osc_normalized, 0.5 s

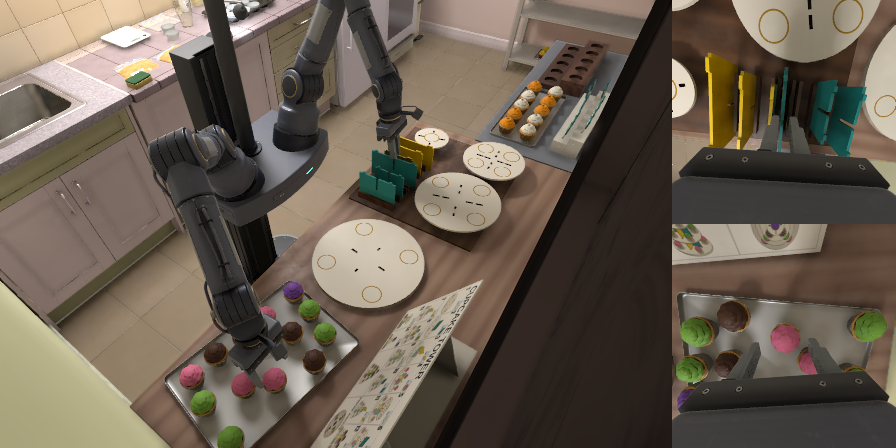R 533 -526 93, 17 0 -99, 0 -100 0, 69. L 401 226 131, 18 1 -98, 5 -100 0, 14. Base. Camera 920 -751 988, -42 53 -73, 81 58 -4

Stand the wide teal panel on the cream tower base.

[0.000, 0.000, 0.000, 0.000, 0.000, 0.000, -0.25, 0.003, 0.002, -0.185, 0.000, 0.000, 0.000, 0.75, 0.000, 0.000, 0.000]
